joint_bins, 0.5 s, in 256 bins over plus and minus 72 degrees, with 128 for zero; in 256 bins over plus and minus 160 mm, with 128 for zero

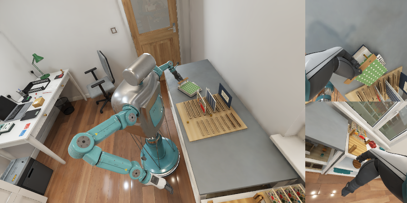R joints 29 120 -63 130 44 -14 60, 323 -467 163, 0 0 -100, 100 0 0, 96, tips 15 -12 123, 21 106 124, 4 106 125. L joints -41 34 67 77 99 -87 81, 167 605 88, 82 -55 -18, 11 -16 98, 0, tips 16 -39 124, 21 -54 125, 4 -54 125. Torso joints 329. Base. Camera 549 -661 1076, -40 61 -68, 91 37 -20

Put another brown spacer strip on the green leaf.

128 128 128 128 128 128 128 255 128 128 128 128 128 128 128 128 128 130 128 126 125 127 129 125 0 128 128 128 128 128 128 128 128 128 128 128 128 128
